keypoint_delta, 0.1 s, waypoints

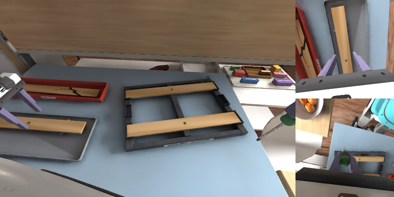R 316 209 153, 0 100 0, -100 0 -1, 29. L -458 422 278, 0 100 0, -9 0 -100, 67. Base. Head 16 48. Camera 497, 0 75 66, 100 0 0

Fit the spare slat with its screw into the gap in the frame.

R500500499471500502528500502 L500510500500499500500500500 B499500500 E497499
